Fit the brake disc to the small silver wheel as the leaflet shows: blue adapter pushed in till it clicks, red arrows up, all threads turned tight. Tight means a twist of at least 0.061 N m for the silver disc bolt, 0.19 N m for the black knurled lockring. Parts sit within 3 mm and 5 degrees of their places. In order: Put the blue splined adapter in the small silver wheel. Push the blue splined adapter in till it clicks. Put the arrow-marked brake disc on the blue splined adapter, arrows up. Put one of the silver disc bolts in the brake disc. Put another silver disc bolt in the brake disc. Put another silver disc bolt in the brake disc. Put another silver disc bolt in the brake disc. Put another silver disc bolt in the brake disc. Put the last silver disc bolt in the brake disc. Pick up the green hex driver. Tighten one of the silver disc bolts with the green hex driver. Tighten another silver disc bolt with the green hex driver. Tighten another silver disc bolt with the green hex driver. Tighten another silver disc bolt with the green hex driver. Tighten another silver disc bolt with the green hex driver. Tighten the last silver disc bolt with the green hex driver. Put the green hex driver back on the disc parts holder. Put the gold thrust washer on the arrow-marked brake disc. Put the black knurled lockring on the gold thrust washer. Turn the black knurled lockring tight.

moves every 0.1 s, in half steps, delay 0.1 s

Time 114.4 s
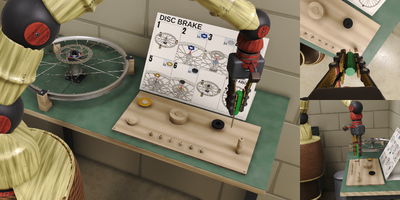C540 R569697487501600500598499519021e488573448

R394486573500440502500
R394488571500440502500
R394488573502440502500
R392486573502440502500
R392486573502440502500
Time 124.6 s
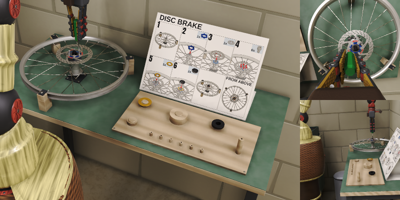C540 R440692577500600500409500542021e427567487

R503502496502508500500
R503500496500548500500
R502500498500594500500
R502500498500622500500
R501498496500628500500
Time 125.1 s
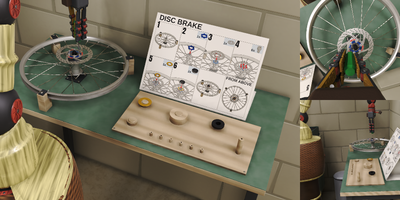C540 R440693577500600500434500576021e427568487

R501498496500628500500
R501500496500628500500
R503498496500628502500
R503498496500628502500
R500498498500626502500
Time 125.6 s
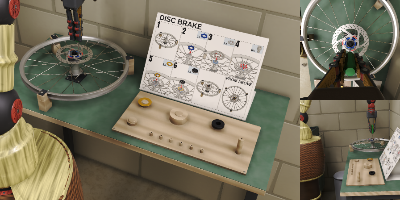C540 R440693576500600500540500592021e427568487

R500500498498626500500
R500498498498628500500
R501498496500628502500
R501498496502628502500
R501498496502628502500
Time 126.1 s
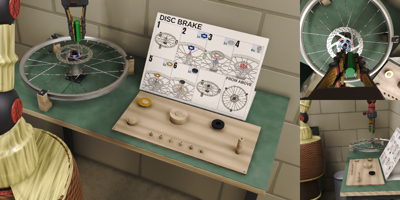C540 R440693576500600500600500493021e427568487

R500500498500628502500
R500500498500628502500
R500500498500628500500
R501498496500626500500
R501498496500626500500
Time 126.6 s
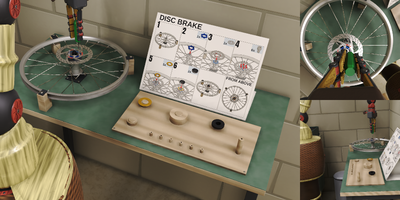C540 R440693576500600500547500412021e427568487

R501498496500628502500
R501498496500628502500
R501498496500628500500
R500498498500628500500
R500498498500620500500
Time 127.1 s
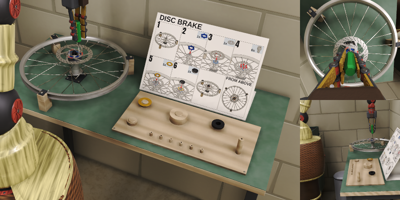C540 R440693576500600500441500419021e427568487

R500498498500578502500
hold
R500498498500504500500
R500498498500500500500
hold
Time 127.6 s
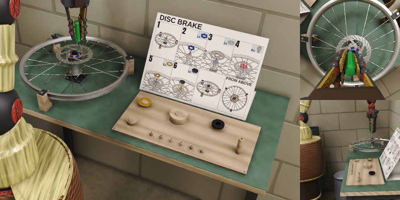C540 R440693576500600500412500453021e427568487

R500496498
R500490498
R500486498500474500500
R500486498500426500500
R501490496500388500500
R501496496500374500500
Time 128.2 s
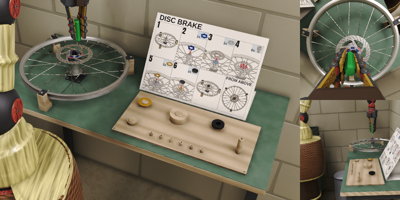C540 R440692577500600500431500427021e427567486

R500498498500374500500
R500498498500374500500
R503498496500372500500
R503496496500372500500
R503496496500372500500
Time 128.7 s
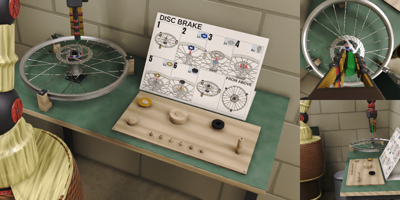C540 R439692576500600500524500403021e427567486

R501496496500372500500
R500498498500372500500
R502498498500374500500
R502496498500374500500
R503496496500372500500
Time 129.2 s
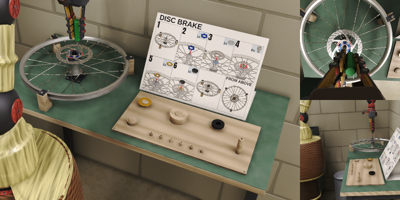C540 R440692576500600500598500480021e427567487

R501496496500372500500
R500498498500372500500
R502496498502372500500
R502496498502372500500
R502496498502374500500
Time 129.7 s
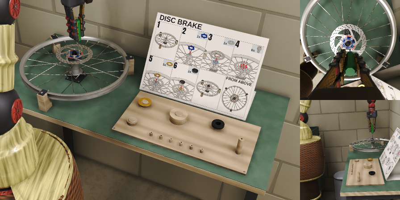C540 R440692576500600499561501579021e427568487

R500498498500374498500
R500498498500372498500
R500496498500372500500
R500496498500372500500
R500496498502372500500
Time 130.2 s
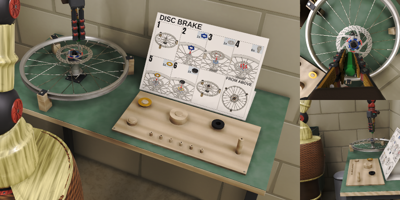C540 R440692576500600499446500584021e427568487

R500498498502400500500
R500500498500448500500
R502502498500484500500
R502504498
R503502496500526500500
